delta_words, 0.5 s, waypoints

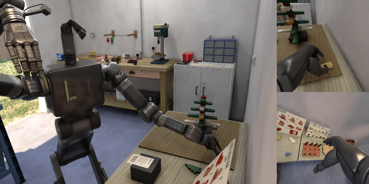R -309 137 613, 0 100 0, 60 0 -80, 96, tips 15 -12 123, 21 106 124, 4 106 125, -13 107 122, -28 104 102. L 396 681 960, 57 79 -21, -34 0 -94, 27, tips 15 -18 124, 15 -75 125, 7 -44 74, -10 -40 66, -21 -39 60. Base. Camera 739, -1 33 94, 100 4 0

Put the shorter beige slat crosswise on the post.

R right 0 tipaway 0 L right 1 down 12 near 10 ccw 1 tipright 1t500500500m500500500r500500500l501500500 B500500500
